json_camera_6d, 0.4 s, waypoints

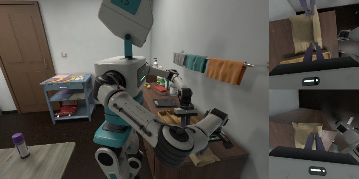R 334 328 662, 0 83 56, -99 7 -11, 13. L 319 279 795, 4 99 11, -99 6 -11, 14. Base. Camera 588, -2 -94 -35
{"right": {"position": [0.334, 0.328, 0.662], "rotation": [0.130, 0.559, -0.819, -0.992, 0.070, -0.109], "gripper": 0.013}, "left": {"position": [0.319, 0.279, 0.795], "rotation": [0.118, 0.104, -0.988, -0.992, 0.055, -0.112], "gripper": 0.014}, "base": [0.000, 0.000, 0.000]}

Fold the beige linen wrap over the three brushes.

{"right": {"position": [0.349, 0.331, 0.665], "rotation": [0.129, 0.559, -0.819, -0.992, 0.070, -0.108], "gripper": 0.013}, "left": {"position": [0.334, 0.282, 0.799], "rotation": [0.118, 0.103, -0.988, -0.992, 0.055, -0.113], "gripper": 0.014}, "base": [0.000, 0.000, 0.000]}
